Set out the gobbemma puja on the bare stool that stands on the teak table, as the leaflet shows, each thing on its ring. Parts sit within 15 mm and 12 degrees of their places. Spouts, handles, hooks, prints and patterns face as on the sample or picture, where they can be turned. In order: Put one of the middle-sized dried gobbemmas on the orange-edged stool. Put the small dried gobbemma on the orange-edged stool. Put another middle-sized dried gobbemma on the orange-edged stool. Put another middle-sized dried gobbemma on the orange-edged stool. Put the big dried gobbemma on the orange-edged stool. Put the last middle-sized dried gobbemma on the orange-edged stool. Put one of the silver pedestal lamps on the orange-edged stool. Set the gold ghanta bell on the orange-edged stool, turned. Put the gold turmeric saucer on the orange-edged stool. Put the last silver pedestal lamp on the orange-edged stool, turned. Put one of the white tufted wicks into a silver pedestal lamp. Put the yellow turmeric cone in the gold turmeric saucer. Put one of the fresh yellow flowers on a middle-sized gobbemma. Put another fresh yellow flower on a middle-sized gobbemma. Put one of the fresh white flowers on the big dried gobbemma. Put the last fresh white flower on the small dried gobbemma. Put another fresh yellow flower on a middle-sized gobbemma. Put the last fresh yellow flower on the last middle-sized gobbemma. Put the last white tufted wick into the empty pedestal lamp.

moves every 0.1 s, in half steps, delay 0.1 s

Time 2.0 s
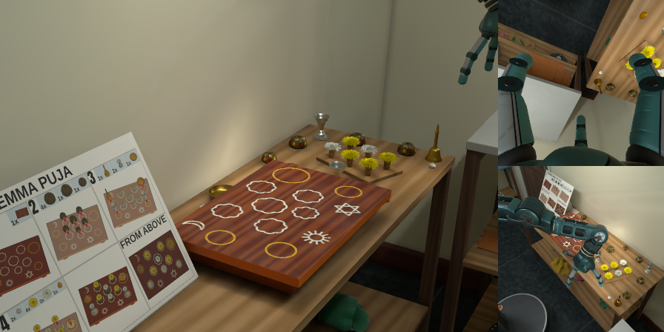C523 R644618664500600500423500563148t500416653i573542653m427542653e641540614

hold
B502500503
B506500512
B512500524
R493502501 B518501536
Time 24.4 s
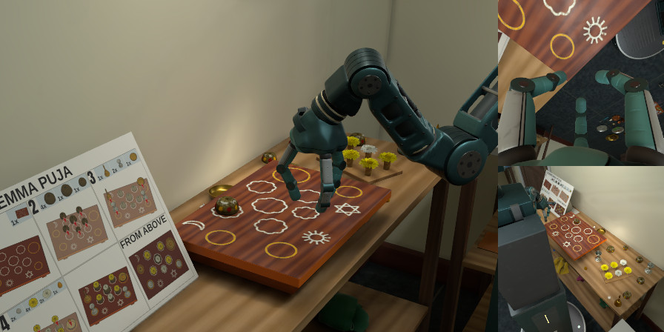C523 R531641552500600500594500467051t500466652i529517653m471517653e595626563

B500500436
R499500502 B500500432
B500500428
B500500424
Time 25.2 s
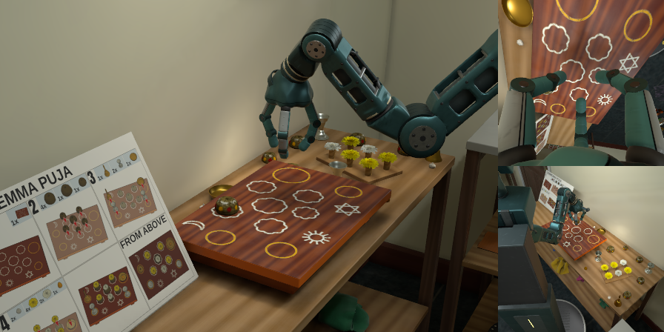C523 R524641613500600500571500430051t500466652i529517653m471517653e586626594

B500500416
B500500417
B500500417
B500500418
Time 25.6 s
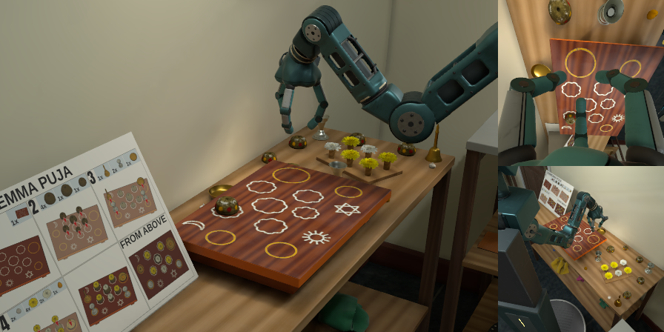C523 R533641651500600500548500412051t500466652i529517653m471517653e588626618

B500500420
B500500423
B500500425
B500500429
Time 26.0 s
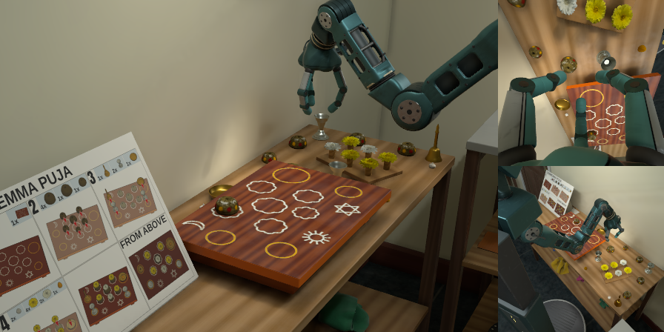C523 R547641677500600500529500404051t500466652i529517653m471517653e593626631

B500500433
B500500438
B500500443
B500500448
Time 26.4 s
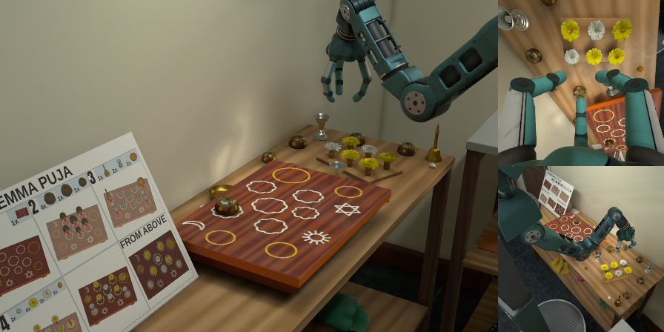C523 R565641698500600500509500400051t500466652i529517653m471517653e601626644

B500500453
R499500498 B500500459
B500500465
B500500472
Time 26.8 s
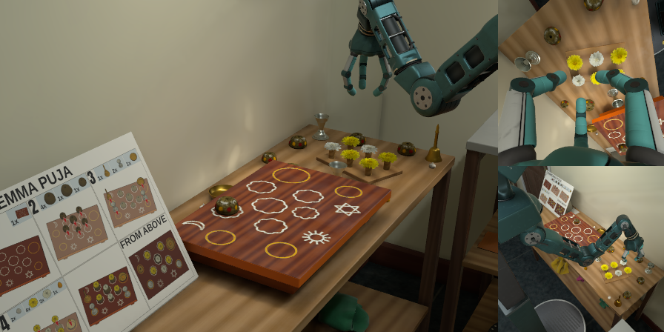C523 R581641712500600500494500400051t500466652i529517653m471517653e610626654

B500500478
B500500485
R497500500 B500500492
hold
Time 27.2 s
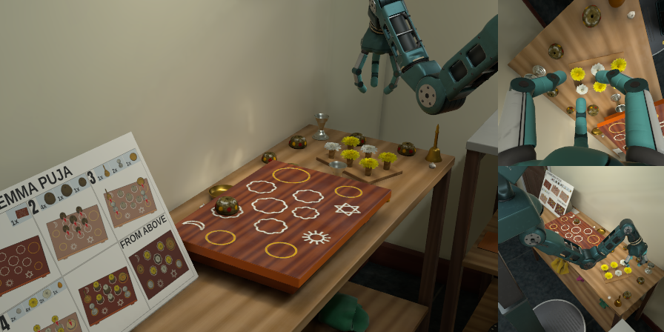C523 R586641715500600500489500401051t500466652i529517653m471517653e612626656

R499498498
hold
hold
hold
R490504497
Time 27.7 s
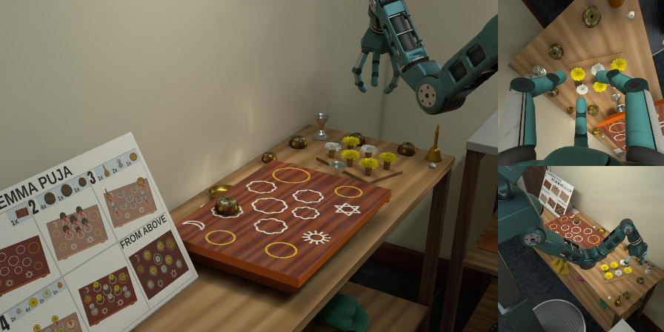C523 R586641715500600500489500401051t500466652i529517653m471517653e612626656

R478510494
R459520488501498502500
R441528484501496502500
R426536480502492503500
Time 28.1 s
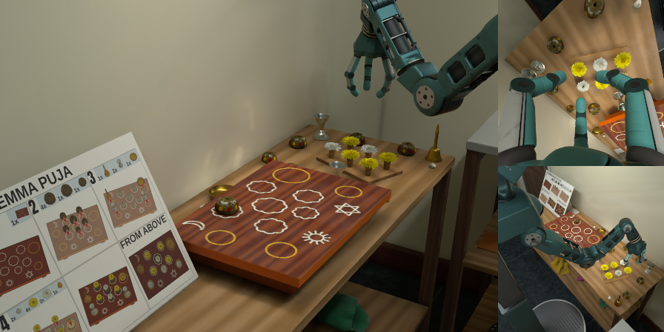C523 R579644713499600500490500401051t500466652i529517653m471517653e610626655

R416540477504488505500
R413542477504488505500
R413542477504490505500
R413542477504488505500
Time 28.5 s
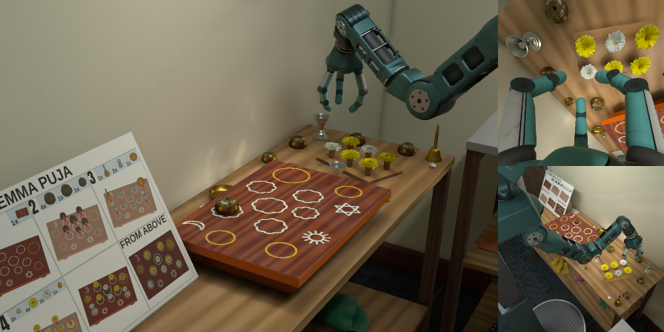C523 R558654708496600502499502400051t500466652i529517653m471517653e603626648

R412540478504488505500
R412540478505488506500
R413542477505488506500
R413542477504490505500
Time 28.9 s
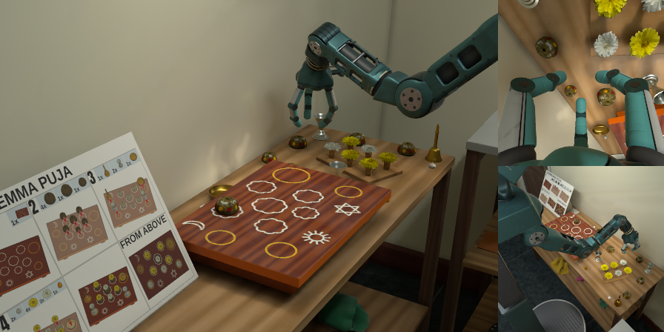C523 R541662704493600504507505400051t500466652i529517653m471517653e598624646

R415540479504490505500
R424540481504492505500
R438540486502494503500
R462534493
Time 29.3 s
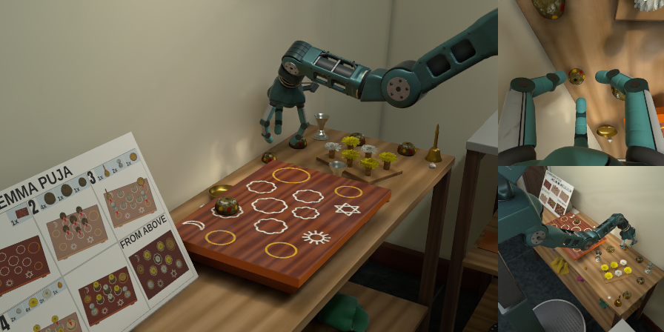C523 R524671699491599506513507401051t500466652i529517653m471517653e589618644

R482524496
R494512499
hold
hold
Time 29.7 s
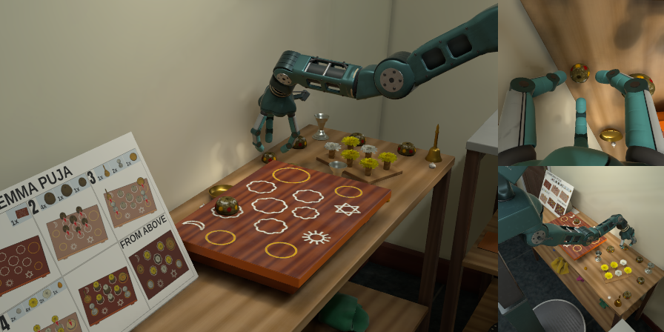C523 R520676698490599506514507401051t500466652i529517653m471517653e585613644

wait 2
R501502502
hold
R501500502
hold
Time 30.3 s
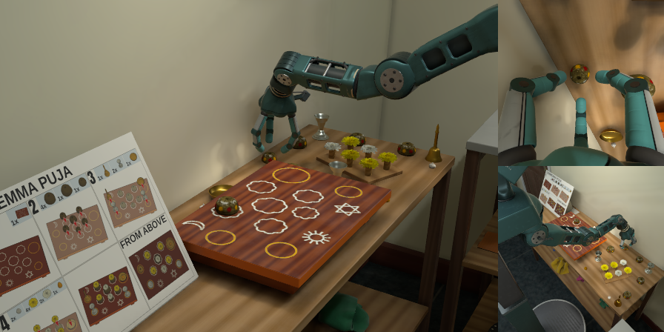C523 R520676699490599506514508401051t500466652i529517653m471517653e585613644

hold
R501506502
R501516504t500502500i497498500m503498500
R499526506t500505500i495497500m505497500
R499532506
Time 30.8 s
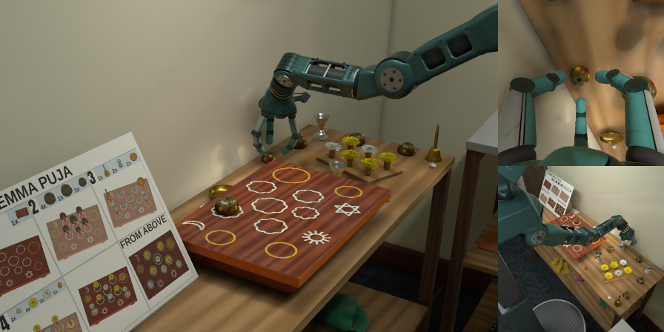C523 R520678699490599506514507401048t500467652i528516653m472516653e584612645

R498528504t500505500i495497500m505497500
R497520502t500505500i495497500m505497500
R498508501501500502500i495497500m505497500
Rt500505500i495497500m505497500
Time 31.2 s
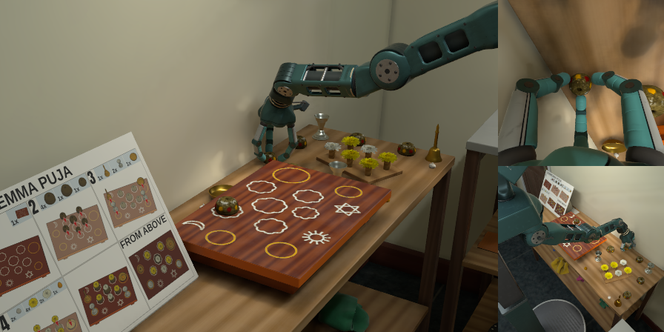C523 R520684700490599506514507401035t500474652i522513653m478513653e582608647

Rt500500501i495497500m501500500
Rt500502499i496498498m504498498
R500500500t500506497i492496496m509495496
R500490500
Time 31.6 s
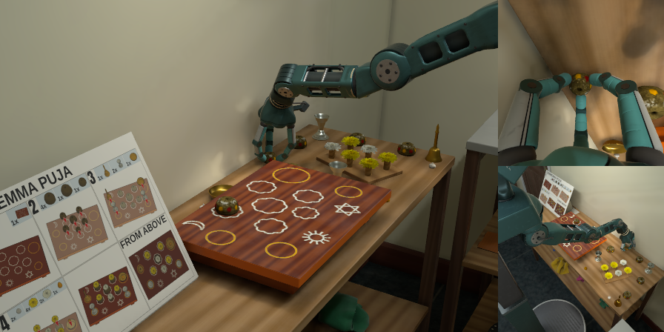C523 R520684700489599506514508401032t500474653i520511653m479512653e582609646

R500472497
R502448486
R503432470
R507432442500498500500t500506498i492496496m509495496
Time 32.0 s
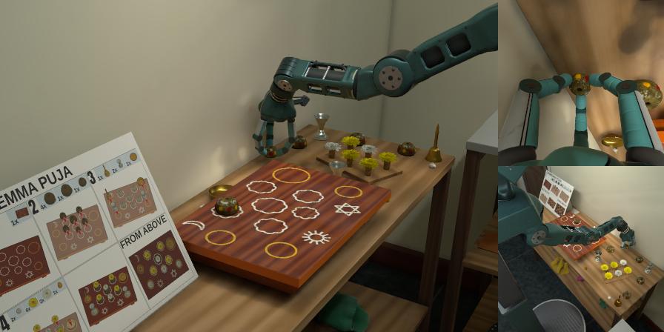C523 R520675698489599507514508401030t500475652i519511653m480512653e586615643

R509440418500496500500t500507498i491495496m510494496
R512456404499496498500t500508497i490494495m511493495
R512470399499494498500m511493495
R513484396499494498500m511493495
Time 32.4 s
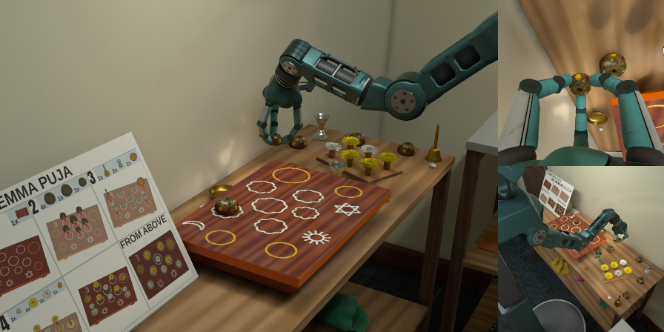C523 R522664680489599506517508402030t500476652i519511652m480512652e591625632

R513490396499494498500m511493495
R512494394m511493495
R513496393500496500500
R513498393500494500500
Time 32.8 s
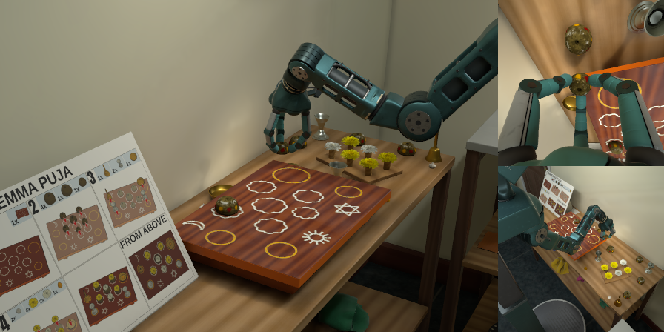C523 R525662660489599506520508402030t500476652i519511652m480512652e594630623

R513496393499494498500
R512496394499494498500
R513498396499494498500
R514498395497494500500t500506497i492495496m509494495
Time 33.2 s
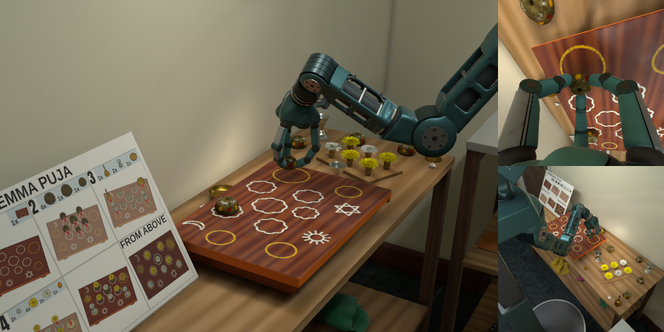C523 R528661636489599506524509403030t500476652i519511652m480512652e598634612

R514496395497494500500t500507497i491495496m510493495
R514496395500496500500m509493496
R513496396500496500500t500505498i493496497m507495497
R512502404m507494497
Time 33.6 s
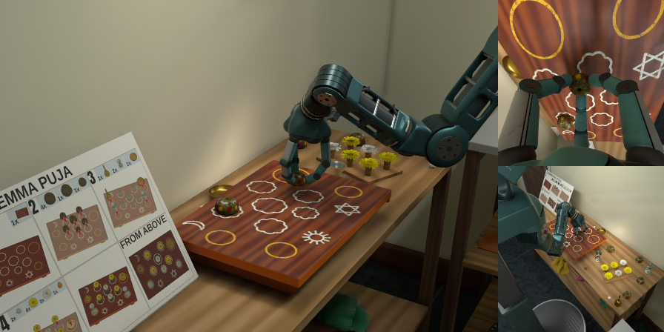C523 R532660610488599505528509405030t500476652i519511652m480512652e601635600

R509506418499498498500m507494496
R506514448m507494496
R504518475m507494496
R501514492m507494497
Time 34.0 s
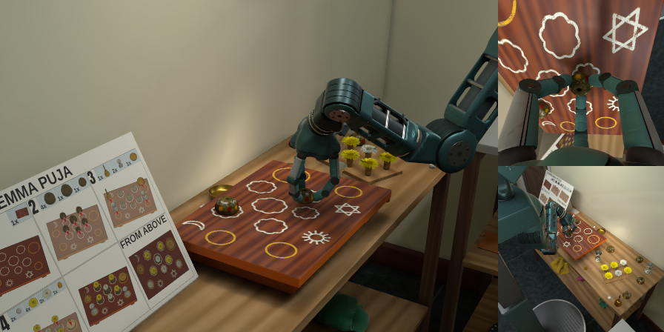C523 R533662596489599505530508405030t500475652i519511652m480512652e601634595

Rm507494497
Rm507494497
Ri494496497m507494497
Rm507494497
Rm507494497
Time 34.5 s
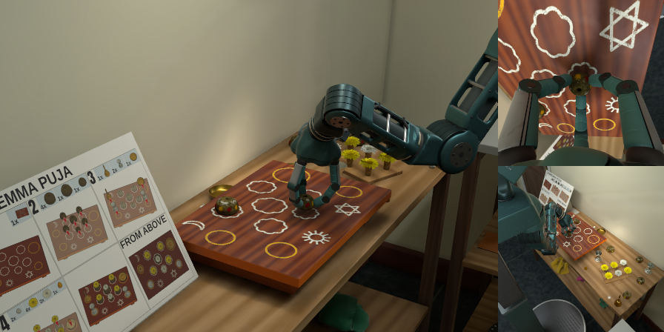C523 R533663594489599505530508405030t500475652i519511652m480512652e602634595

Rm507494497
R498498501m507494497
Rm507494497
Rm507494497
Rm507494497
Rm507493497
R500504500m507493497
R503512500m507493496
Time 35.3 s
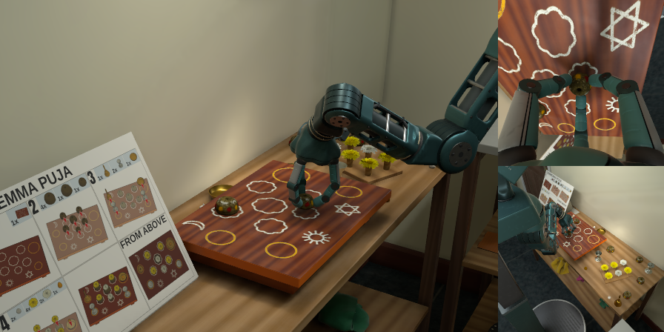C523 R533663595489599505530508405030t500475652i519511652m480512652e602634595

R504516502m507493496
R503516500m507493496
R500512500t500503499i497498499m503497499
R500508500t500501500i499500500m500500501
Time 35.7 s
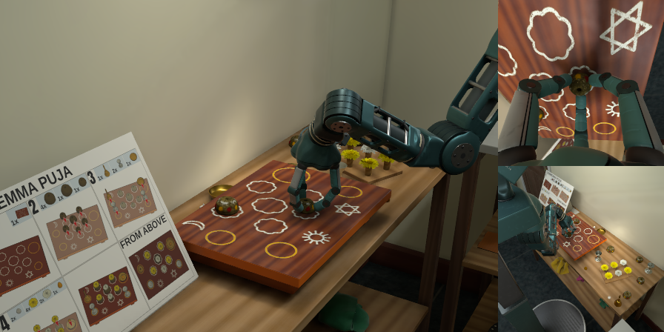C523 R534666595489599505530508405030t500475652i519511652m480512652e603635596

R500504500t500499500i501500500m499500500
Rt500498500i501501500m499501500
Rt500498500i502501500m498501500
Rt500497500i503502500m498501500
Rt500495500i506504500m495503500
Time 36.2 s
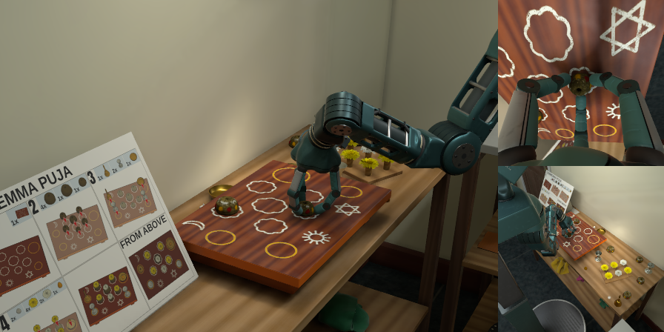C523 R534667595489599505530508405035t500473652i521512653m478513653e603635596

Rt500497500
R500490500
R503478500
R509462506
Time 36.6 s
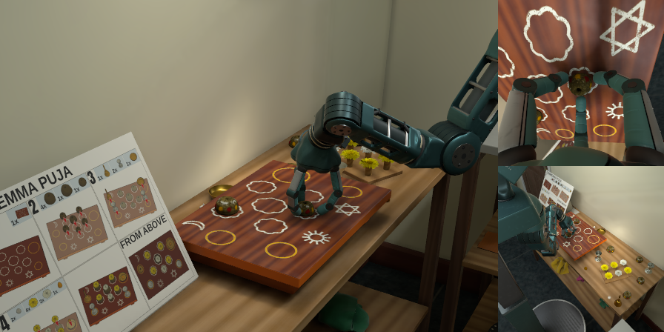C523 R534667595489599505530508405045t500469652i526515653m473515653e603635596

R517450517500500503500t500498500i501501500m499501500
R532460541499502506500t500493501i506504500m494503500
R547480567499506506500t500492501m494504500
R556496586499512506500t500494500i505503500
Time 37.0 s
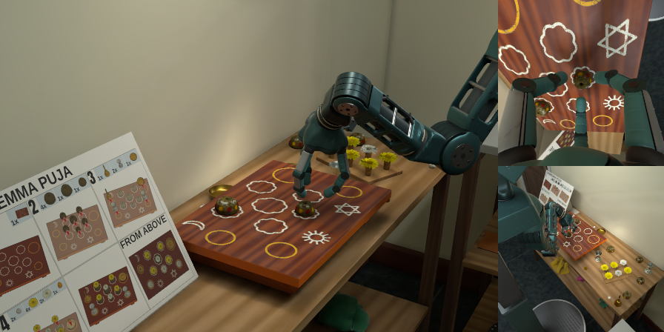C523 R539658601486599504529508405053t500465653i530517653m470517653e607638599

R558506592498518504500
R558512592500522503500
R558514592500522500500
R558514592499524498500
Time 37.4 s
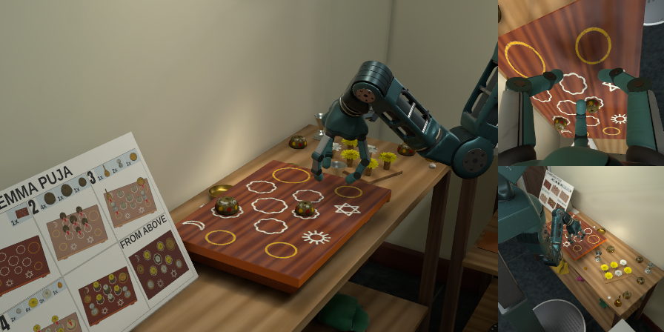C523 R550658619483598505517508402061t500461652i533519653m467519653e615642606

R556512593498526494500
R557512594498524491500
R557514594497524490500
R556514593496524491500
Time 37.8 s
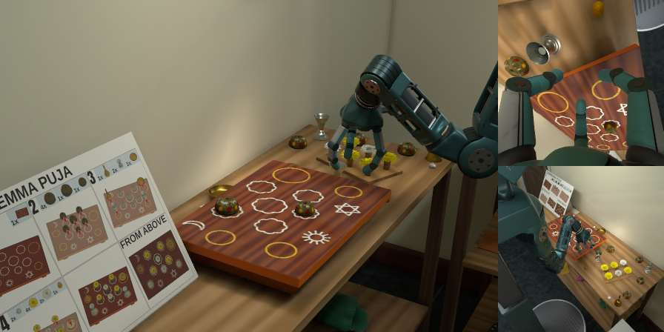C523 R563661639488599506499505400061t500461652i533519653m467519653e623644612

R556512593496524491500
R556512593497526492500
R556512593498526494500
R556512593499524496500
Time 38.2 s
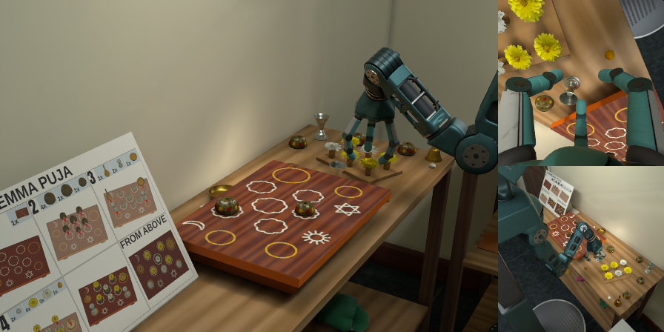C523 R576664660495600503480502402061t500461652i533519653m467519653e625644618

R556512593499524498500
R556512593499524498500
R556512593500524497500
R556510593500524497500
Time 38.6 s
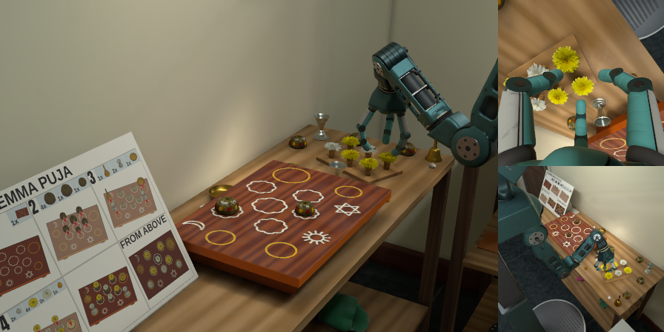C523 R589667680497600501462500407061t500461652i533519653m467519653e626643626

R556512593499524496500
R556512593500522497500
R556512593499520498500
R554514587499514498500
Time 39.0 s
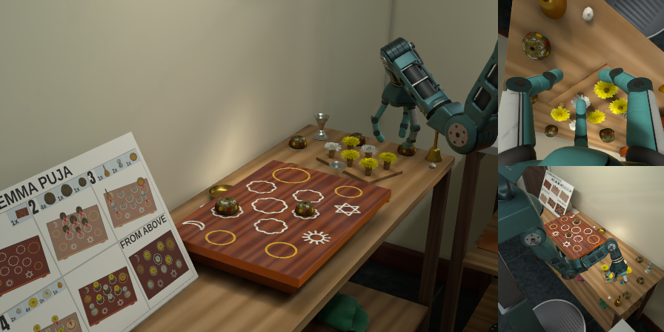C523 R601670701499600500446500416061t500461652i533519653m467519653e626640636

R547516577502508499500
R532520553
R515522527
R504516509
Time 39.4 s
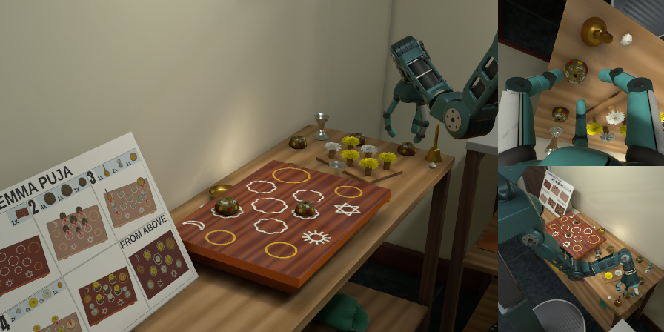C523 R612674717500600499440499420061t500461652i533519653m467519653e627637646

hold
hold
R499500498
hold
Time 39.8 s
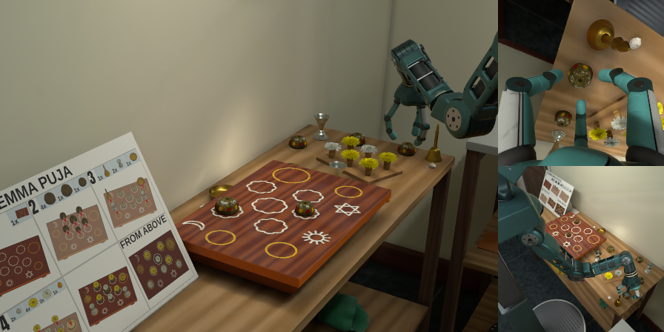C523 R612676719500600500440500420061t500461652i533519653m467519653e627637647

hold
R500500497
hold
hold
R501508502
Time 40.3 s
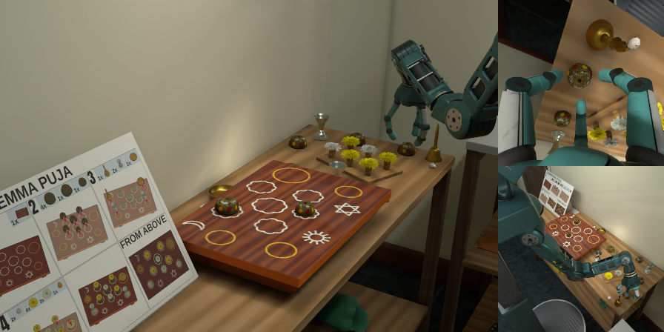C523 R612676718500600500440500420061t500461652i533519653m467519653e627637646

R500518503t500503500i497498500m503498500
R500530503t500505500i495497500m505497500
R501536502t500505500
R501530502t500505500i495497500m505497500
